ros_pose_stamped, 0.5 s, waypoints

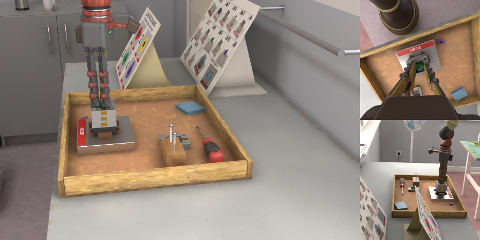R 492 192 113, 0 0 -100, 14 99 0, 25. Base. Camera 616 -842 494, 5 92 -40, 100 -5 0
pose: {position: {x: 0.4915, y: 0.1917, z: 0.1133}, orientation: {x: -0.068, y: -0.998, z: 0.000, w: 0.002}}
gripper: {position: 0.0252}
base: {forward: 0.0000, left: 0.0000, turn_left: 0.000}

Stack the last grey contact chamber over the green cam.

pose: {position: {x: 0.4912, y: 0.1915, z: 0.1155}, orientation: {x: -0.068, y: -0.998, z: 0.000, w: 0.002}}
gripper: {position: 0.0402}
base: {forward: 0.0001, left: 0.0002, turn_left: 0.000}
